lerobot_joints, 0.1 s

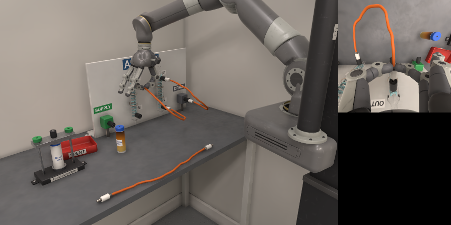R joints -1 48 34 70 -45 80 -89, 689 252 224, -1 8 -100, -17 98 8, 2, tips 0 -16 158, 30 104 173, 0 9 161, -30 102 173. Torso joints 783. Base. Camera -454 780 581, 81 -47 -35, -50 -86 -2
{"j1.pos": -1.0, "j2.pos": 48.1, "j3.pos": 33.9, "j4.pos": 69.6, "j5.pos": -44.9, "j6.pos": 80.4, "j7.pos": -89.5, "grip.pos": 1, "thumb_x.pos": 0.0, "thumb_y.pos": -15.7, "thumb_z.pos": 158.3, "index_x.pos": 30.3, "index_y.pos": 104.2, "index_z.pos": 172.7, "middle_x.pos": 0.0, "middle_y.pos": 9.2, "middle_z.pos": 161.4, "ring_x.pos": -30.3, "ring_y.pos": 102.0, "ring_z.pos": 172.8, "t1.pos": 782.9, "forward.pos": 0.0, "left.pos": 0.0, "turn_left.pos": 0.0}

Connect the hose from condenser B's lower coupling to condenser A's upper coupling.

{"j1.pos": -1.3, "j2.pos": 48.4, "j3.pos": 33.7, "j4.pos": 68.6, "j5.pos": -45.1, "j6.pos": 81.0, "j7.pos": -89.9, "grip.pos": 0, "thumb_x.pos": 0.0, "thumb_y.pos": -6.0, "thumb_z.pos": 152.4, "index_x.pos": 30.3, "index_y.pos": 107.6, "index_z.pos": 170.4, "middle_x.pos": 0.0, "middle_y.pos": -7.8, "middle_z.pos": 150.5, "ring_x.pos": -30.3, "ring_y.pos": 96.2, "ring_z.pos": 175.9, "t1.pos": 782.9, "forward.pos": 0.0, "left.pos": 0.0, "turn_left.pos": 0.0}
